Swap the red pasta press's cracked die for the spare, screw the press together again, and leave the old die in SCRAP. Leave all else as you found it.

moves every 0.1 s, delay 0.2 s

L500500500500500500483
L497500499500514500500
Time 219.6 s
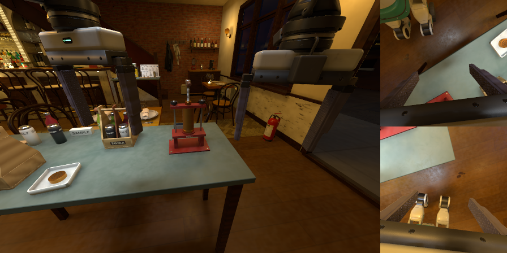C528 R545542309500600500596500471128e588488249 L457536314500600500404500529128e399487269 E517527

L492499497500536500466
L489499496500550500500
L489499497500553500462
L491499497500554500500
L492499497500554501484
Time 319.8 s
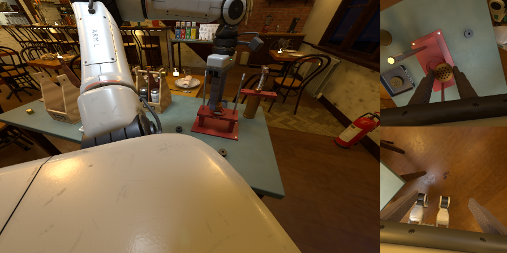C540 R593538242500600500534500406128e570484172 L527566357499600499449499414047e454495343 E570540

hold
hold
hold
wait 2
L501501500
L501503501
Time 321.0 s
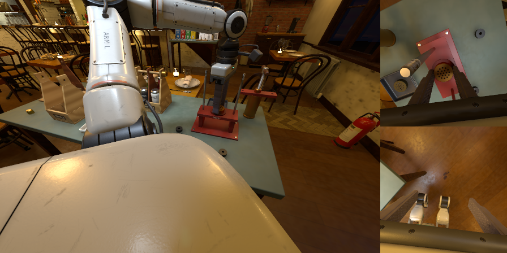C540 R593538242500600500534500406128e570484172 L530572360500600500449500414047e457497345 E570540

L500500500
hold
hold
L500501500500500500517
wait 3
L500500500
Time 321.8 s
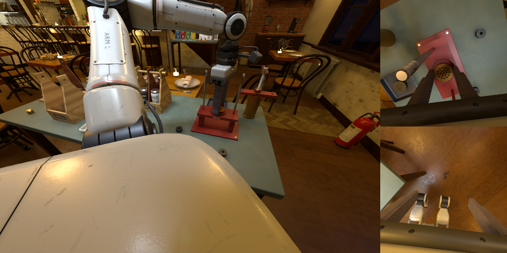C540 R593538242500600500534500406128e570484172 L530573360500600500449500414060e457497345 E570540

hold
L500494500
L501484501
L508477507
L518475517
L529477526499497496504
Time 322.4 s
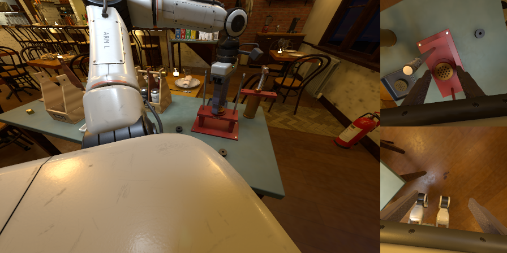C540 R593538242500600500534500406128e570484172 L530569361500600500449500414064e457496345 E570540

L538480531496494489500
L545485532494491483509
L549491530493489480500
L551499527492489480504
L550507523492490481500
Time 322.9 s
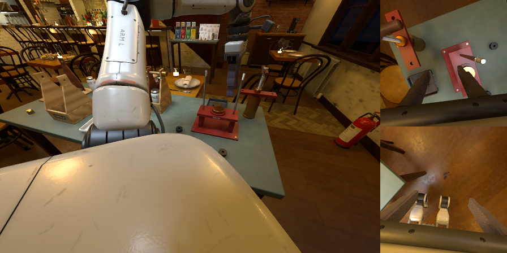C540 R593538242500600500534500406128e570484172 L547558374515599494456501410073e469496347 E570540

L541512517494492485500
L527515508496495490500
L515512501
L506506500500499498500
hold
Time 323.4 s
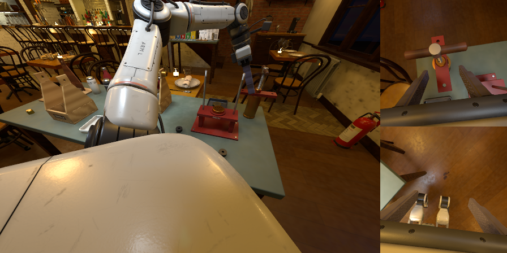C540 R593538242500600500534500406128e570484172 L570561384543589487471500404077e478504353 E570540

hold
hold
hold
hold
L499501500
hold
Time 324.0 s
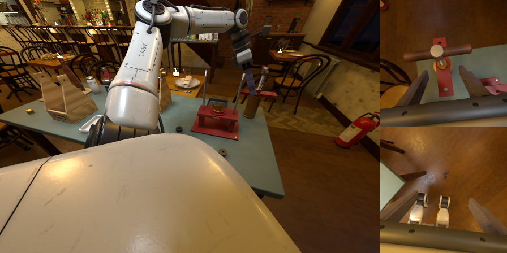C540 R593538242500600500534500406128e570484172 L572563384545588487472500404077e478505353 E570540

hold
hold
L505510498
L511521496
L513526496
L513524496500500500497
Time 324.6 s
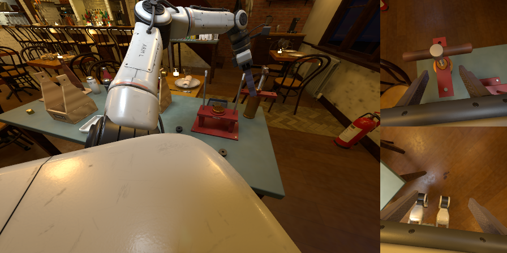C540 R593538242500600500534500406128e570484172 L572563384545588487472500404077e478506353 E570540

L512521496
L510518497
L507513498e504508503
L504508499
hold
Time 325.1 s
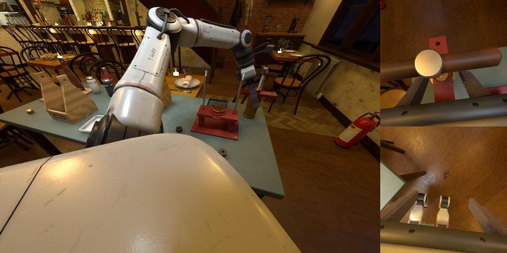C540 R593538242500600500534500406128e570484172 L579577382545589487472500404074e484509354 E570540

hold
L500500500500500500460
L500500500500500500460
L500500500500500500460
L500500499500500500490
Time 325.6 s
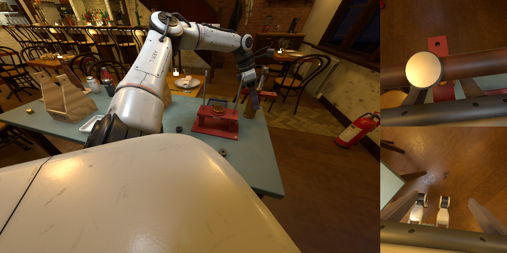C540 R593537242500600500534500406128e570484172 L580579382545588487472500404064e484510355 E570540

L500500499500500500490
L500500500500500500490
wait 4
L500491499
L499481499
L493469498
L486461495
L473459493500500499500
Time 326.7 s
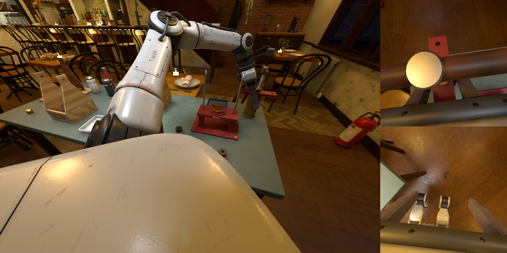C540 R593537242500600500534500406128e570484171 L579578381544589486472499404053e484509354 E570540

L465460492
L463461491
L463464491
L463464491
L463464491
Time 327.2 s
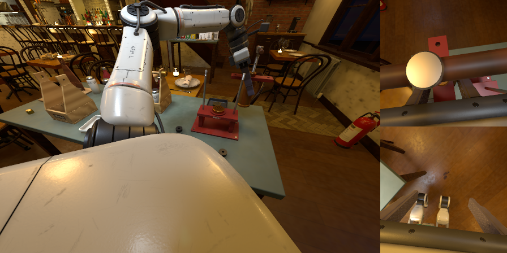C540 R593537242500600500534500406128e570484171 L567561379545588487472500404053e468507353 E570540

L463465489
L463468484
L464475476500501500500e473514496
L467483469e474517496
L476495468e479521498
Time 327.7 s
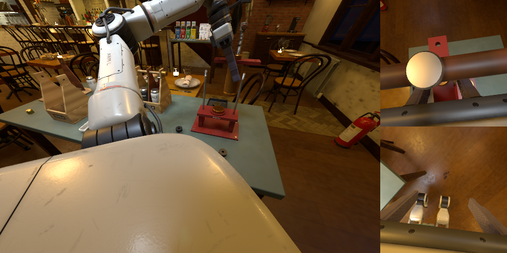C540 R593537242500600500534500406128e570484171 L545543373545588487472500404053e451512351 E570540

L484505473e483519498
L492510484e488510497
L496509493e493506498
L498504498
hold
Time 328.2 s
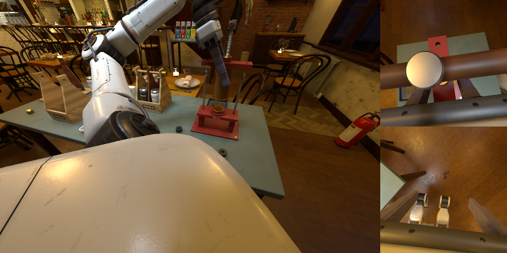C540 R593538242500600500534500406128e570484171 L534544359545588487471500404053e441522350 E570540

hold
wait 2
L499495499
L498494499
hold
L498495499
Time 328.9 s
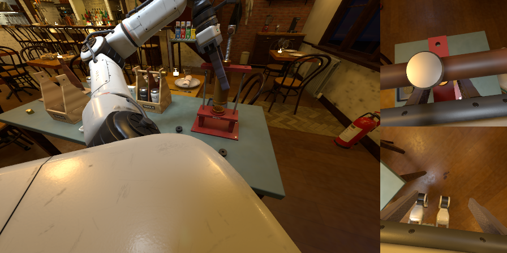C540 R593537242500600500534500406128e570484171 L534546359545588486471500404053e440523350 E570540

hold
hold
L499498499
L500500499
L499501499
L499501499
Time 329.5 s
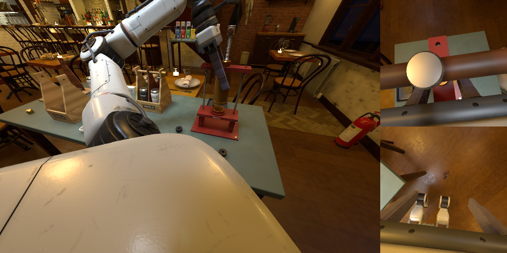C540 R593538242500600500534500406128e570484172 L533546359545588486471500404053e440523350 E570540

L498502499
L498503499
L499502499
L499500499
L498499500
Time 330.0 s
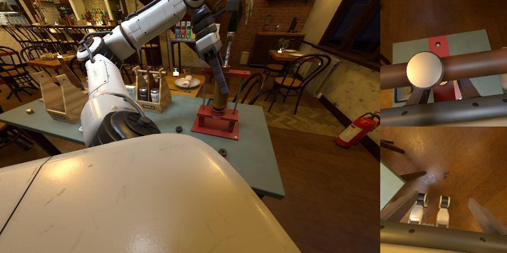C540 R593538242500600500534500406128e570484171 L534550359545588486471500404053e438523349 E570540

hold
L499495499
hold
hold
L498496499
